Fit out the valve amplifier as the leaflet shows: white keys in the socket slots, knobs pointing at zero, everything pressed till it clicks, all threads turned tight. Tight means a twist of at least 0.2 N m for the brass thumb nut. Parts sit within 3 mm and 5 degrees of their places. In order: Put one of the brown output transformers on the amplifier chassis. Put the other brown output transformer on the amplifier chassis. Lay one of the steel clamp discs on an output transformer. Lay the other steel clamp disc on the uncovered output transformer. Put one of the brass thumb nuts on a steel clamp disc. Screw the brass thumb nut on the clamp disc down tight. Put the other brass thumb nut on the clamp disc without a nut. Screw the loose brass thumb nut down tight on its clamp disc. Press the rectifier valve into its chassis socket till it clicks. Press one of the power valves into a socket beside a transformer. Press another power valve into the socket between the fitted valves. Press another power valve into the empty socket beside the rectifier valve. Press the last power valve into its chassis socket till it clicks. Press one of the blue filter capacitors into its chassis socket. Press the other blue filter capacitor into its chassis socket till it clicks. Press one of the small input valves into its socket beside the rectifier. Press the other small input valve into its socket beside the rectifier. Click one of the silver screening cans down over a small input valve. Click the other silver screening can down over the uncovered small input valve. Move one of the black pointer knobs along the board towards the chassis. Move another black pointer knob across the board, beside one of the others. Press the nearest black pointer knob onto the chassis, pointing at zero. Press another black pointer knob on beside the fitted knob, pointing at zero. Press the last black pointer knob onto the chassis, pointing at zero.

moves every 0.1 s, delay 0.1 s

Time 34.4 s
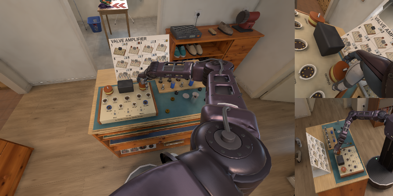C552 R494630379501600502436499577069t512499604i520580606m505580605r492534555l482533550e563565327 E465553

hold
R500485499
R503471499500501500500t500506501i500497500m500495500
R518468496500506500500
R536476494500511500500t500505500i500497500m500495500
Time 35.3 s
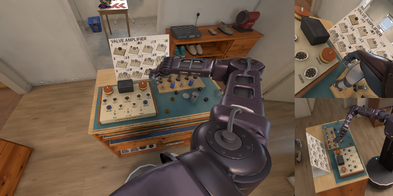C552 R518622375501600501458500591053t513508605i520574606m505572605r492534555l482533550e581558317 E465553

R556514491500517500500t501512499i499494500m500495499r500500498l500501498
R556513491500517500500t500493499i500502499m500504500r500500501l500500501
R556513491500518501500
R555513492499517501500t499491500
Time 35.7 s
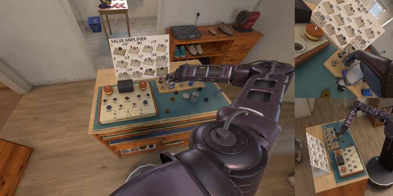C552 R541627372500600501481499598050t513509604i520573605m505572605r492534555l482533550e590554308 E465553

R555514492499517500500i500501500
R553513492500517500500
R546511493500515500500
R535508494500511500500
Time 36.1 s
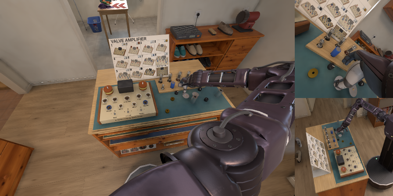C552 R562633369499600500504500600056t512505604i520574605m505573605r492534555l482533550e595550301 E465553

R519504497500506499500
hold
hold
hold
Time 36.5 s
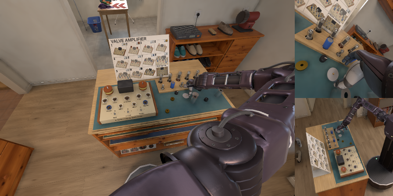C552 R568634368500600500510500600056t512505604i520574605m505573605r492534555l482533550e596549300 E465553

hold
R499500499
R499505499
R498515500
R498521501
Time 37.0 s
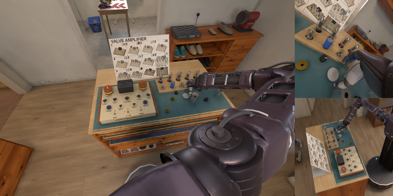C552 R567635368500600500510500600056t512505604i520574605m505573605r492534555l482533550e595550302 E465553

R498519500
R499515500
R499513499
R499513499
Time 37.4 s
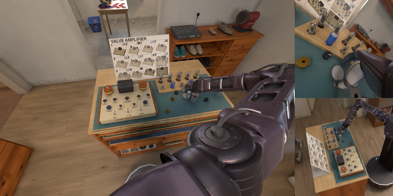C552 R567643368500600500510500600056t512505604i520574605m505573605r492534555l482533550e593553304 E465553

R499512499
R499509500
R499504499
R499501499
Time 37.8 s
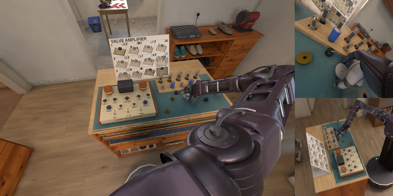C552 R567647369500600500510500600056t512505604i520574605m505573605r492534555l482533550e592555306 E465553

hold
hold
R499502499
R499504499m500500501
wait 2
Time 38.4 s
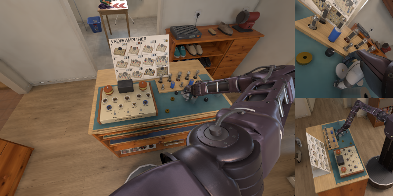C552 R567647369500600500510500600056t512505604i520574605m505574605r492534555l482533550e592555306 E465553

Rm500500501
Rt501499500
hold
R499502500
R499499500m500501501
R499497499
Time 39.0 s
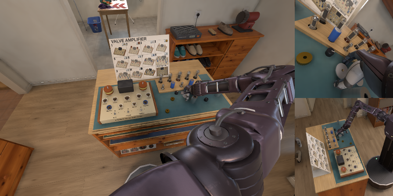C552 R567647369500600500510500600056t513505604i520574605m505573605r492534555l482533550e592555306 E465553

hold
hold
Rt499500500m500500499
R499499500
hold
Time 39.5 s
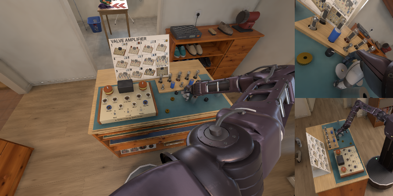C552 R567646368500600500510500600057t512505604i520574605m505574605r492534555l482533550e592555306 E465553

R499499500
hold
Rt500511500i500494500m500489500
hold
Rt500505500i500494500m500495500
Rt500503500i500495500m500497500
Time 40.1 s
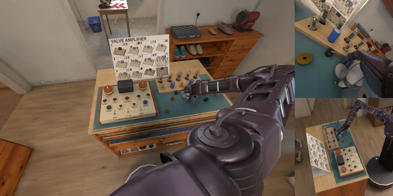C552 R567646369500600500510500600042t512513604i520568605m505566605r492534555l482533550e592555306 E465553

Rt500499500i501500500m500499500
Rt500504499i500499500m500497499r500500499l500500499
Rt501507499i500498500m500496499r500500497l501500498
hold
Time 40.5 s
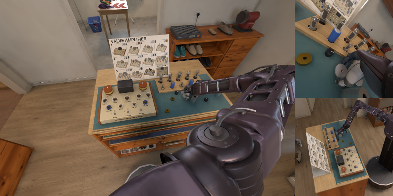C552 R567646369500600500510500600040t513513604i520566605m505565605r492534554l482533549e592555306 E465553

Rt500507500i500497500m500495500l501500498
Rr500500498l500500498
Ri500497500m500494499r500500498l500500498
Rt499507499r500500498l500500498
hold
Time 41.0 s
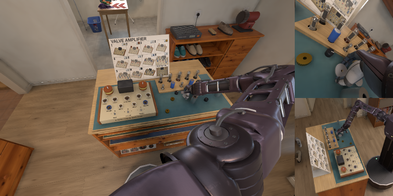C552 R567646369500600500510500600038t513514605i520564605m505565606r492534551l482533546e592555306 E465553

Rr500501498l500501498
hold
R500492499
R500478499
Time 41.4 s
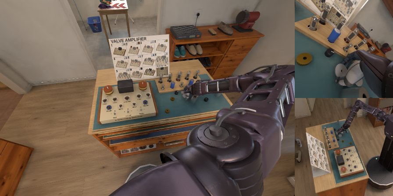C552 R567646368500600500510500600038t512514605i520564605m505565605r492535549l482534544e592554305 E465553

R495464500500498500500t500508499r500501499l500501499
R485456499500495500500
R472460499500491500500
R457473500500486500500
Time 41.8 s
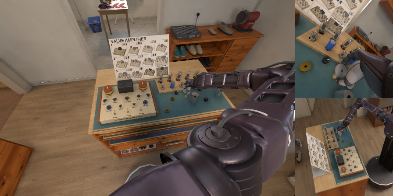C552 R562630369500600500503500600038t512514605i520564605m505565605r492535548l482535543e596549301 E465553

R448485500500482500500
R444490500500481500500
R444492500500481500500
R444492500500481500500
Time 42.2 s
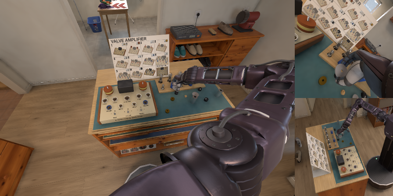C552 R540625369501600500478500597038t512514605i520564605m505565605r492535548l482535543e592552306 E465553

R443492499500480501500
R444492499500480501500e480510522
R444491500500480500500e476508523
R444491500500481500500e473506524
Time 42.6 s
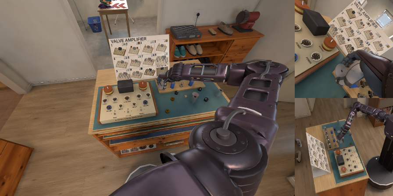C552 R518622369500600500451500587038t512514605i520564605m505565605r492535548l482535543e584557315 E465553

R445493499500481500500e471507523
R444492500500481500500e469508522
R445491500500481500500e467506521
R444491499500481501500
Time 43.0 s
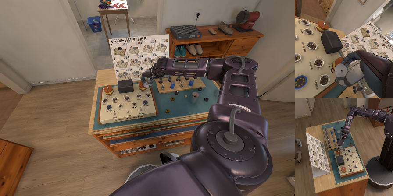C552 R495619369500600500429500571038t512514605i520564605m505565605r492535548l482535543e570560324 E465553

R445492499500481501500
R445492499500481500500
R445491499501480500500
R445491499501481500500
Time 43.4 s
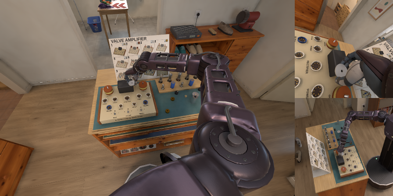C552 R473615369500600500413500549038t512514605i520564605m505565605r492535548l482535543e553561332 E465553

R445491499500481500500
R445492499500481500500
R446496498501481501500
R449504498501482501500
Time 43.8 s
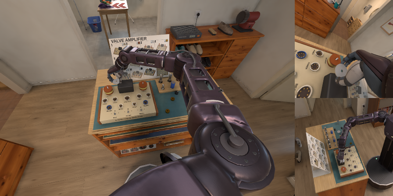C552 R450613370500600500403500524038t512514605i520564605m505565605r492535548l482535543e531563335 E465553

R460514498501486500500
R477523499501492500500
R492521499
R499512499
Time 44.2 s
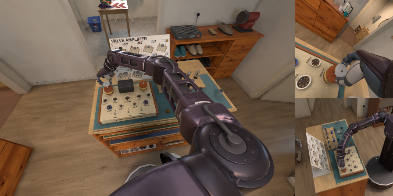C552 R439620369500600500400500510038t512514605i520564605m505565605r492535548l482535543e517568332 E465553

Rt501508499i499498500
hold
hold
R499499499499499499500
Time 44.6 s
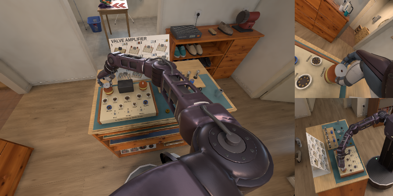C552 R439621370500600500401500510038t513514605i520564606m505565605r492535548l482535543e517568332 E465553

R500500499497499499500
R499500499497500498500
R499500499497500498500
R499499499497500498500
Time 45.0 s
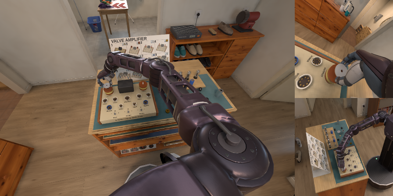C552 R439621370502600496400503509038t513514605i520564606m505565605r492535548l482535543e513568331 E465553

R499500498497500498500
R500500499497500498500
R500500499497500498500
R499503499
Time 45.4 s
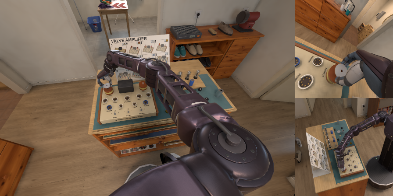C552 R439622370505600491401506509038t513514605i520564606m505565605r492535548l482535543e510568330 E465553

R499507499
R500509498
R500509499
R500507499t499508499
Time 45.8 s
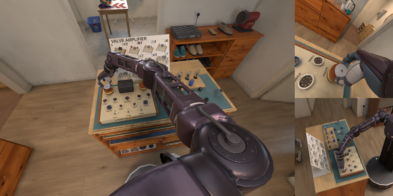C552 R439625370505599491401506509038t513514605i519564606m505564605r492535548l482535543e508570330 E465553

hold
hold
Rt499504500i500499500m500498500
Rt501500500i500500501m500499500
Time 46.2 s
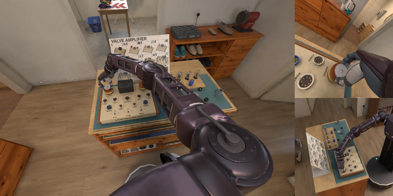C552 R439625370505599491401506509039t513513605i519564606m505564605r492535548l482535543e507570329 E465553

Rt500498500i500502500m500502500
Rt500496500i500505500m500505500
Rt500493499i500510499m500509500r500500502l500500501
Rt500494500i500508500m500511501l500499503
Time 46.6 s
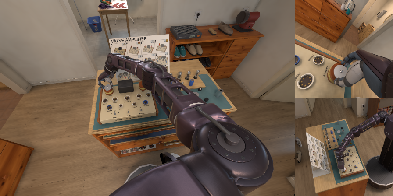C552 R439626370505599491401506509047t513508605i520569606m505566604r492535548l482535544e507570329 E465553

Rt500497500i500504500m500511501r500499505
Rm500503500l501498503
Rm500499500r500499504l501499503
Rt500501500l501499502
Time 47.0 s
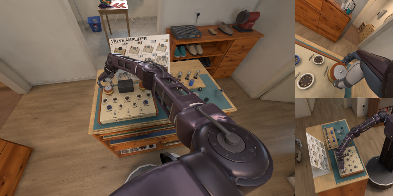C552 R439626370505599491401506509056t513505605i520573606m505575605r492534553l482533547e508570329 E465553

Rm500498500
Rr500500501l500500501
Rl500500501
R500497498
R501485498l500500501
R505473499500501500500t500499500i500501500m500501500e515484508
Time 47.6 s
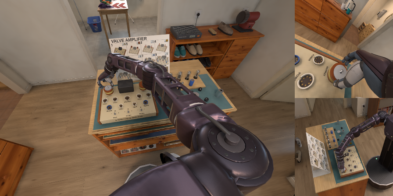C552 R439625370505599491401506509055t513506605i520573606m505573605r492534555l482532549e509569330 E465553

R522473500500507500500
R540481500501512500500
R552491499501516501500
R556497498501517501500
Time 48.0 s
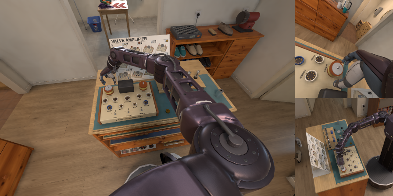C552 R450616370504600492402506520056t513505605i520574606m505574605r492534555l482532550e530564334 E465553

R557502498500517500500
R556502499500517500500
R556502499501517500500e555492488
R557501499501518500500e552491485
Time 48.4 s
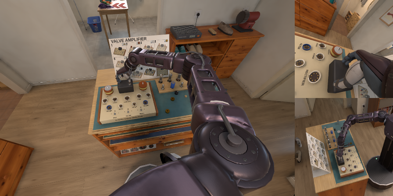C552 R473617370501600492410504544056t513505605i520574606m505574605r492534555l482532550e554562331 E465553

R556501499501518500500e548493482
R556502499500517500500e544494480
R556501500501517500500e543492477
R555501500501517500500e539491476
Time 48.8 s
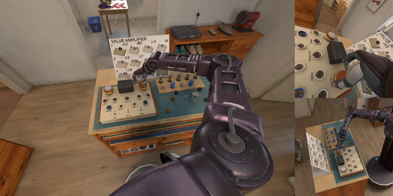C552 R496617370499600494424503565056t513505605i520574606m505574605r492534555l482532550e572559323 E465553

R555502499501517499500
R556502499501517499500
R556502500501517499500
R556501500501518499500
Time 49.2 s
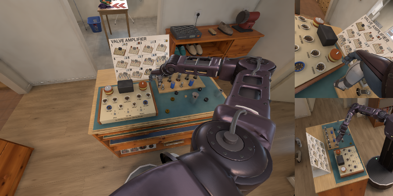C552 R519618370498600496442502582056t513505605i520574606m505574605r492534555l482532550e586555313 E465553

R555501500501518499500
R555501500501517499500
R555502500501517499500
R555502500501517499500
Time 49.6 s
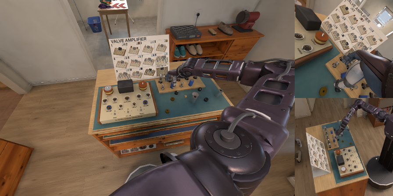C552 R542619371498600498464501593056t513505605i520574606m505574605r492534555l482532550e595550302 E465553

R556502500500518499500e514493480
R555502500500517499500e512495480
R555502500501518499500
R554505500501517499500
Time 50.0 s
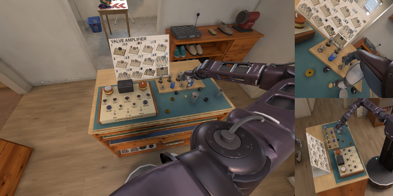C552 R565620371498600499488501599056t513505605i520574606m505574605r492534555l482532550e599547294 E465553

R549516500501515498500
R539528500501513498500
R523533500500508499500
R510530501
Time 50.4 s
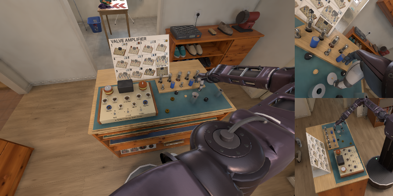C552 R583628371500600500508500600056t513505605i520574606m505574605r492534555l482532550e599548295 E465553

R501519500
hold
hold
hold
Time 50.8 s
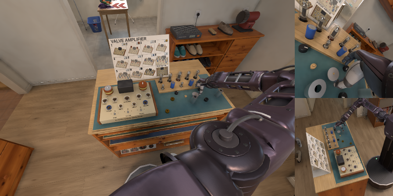C552 R585635371500600500509500600056t513505605i520574606m505574605r492534555l482532550e598549297 E465553

R499499500
R499507500t500502500i500501500m500499500
R498520501t500507500i500498500m500497500r500500499l500501499
R498527501t500502500i500501500m500499500r499500500l500501500
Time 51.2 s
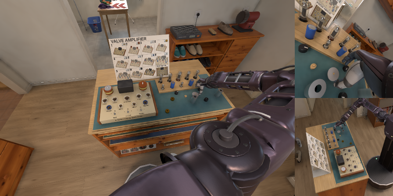C552 R585636371500600500509500600055t513506605i520574606m505573605r492534555l482532550e597551299 E465553

R498527500t500506500i500498500m500497500r500500499l500500499
R498519499t500498500i500498500m500499500r500500501l500500501
R499509499
hold
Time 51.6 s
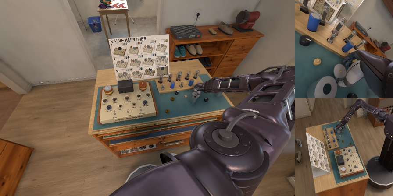C552 R584646371500600500509500600049t513510605i520572606m505571605r492534555l482533550e594554303 E465553

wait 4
R499500500
hold
hold
hold
Rt500504500i500496500m500495500
hold
